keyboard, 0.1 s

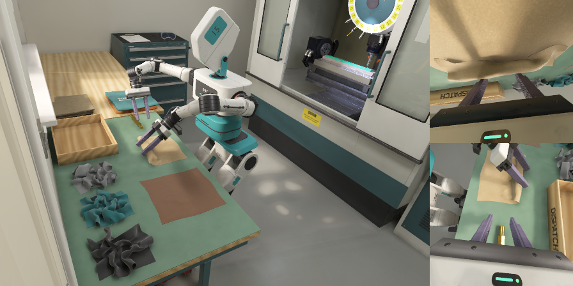R -344 756 1493, 27 85 -46, -87 0 -50, 50. L -307 814 1259, -68 64 -36, 47 0 -89, 80. Base. Camera 837, 4 51 86, 100 -8 0

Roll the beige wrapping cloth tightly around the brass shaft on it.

L> d3 r1 w1
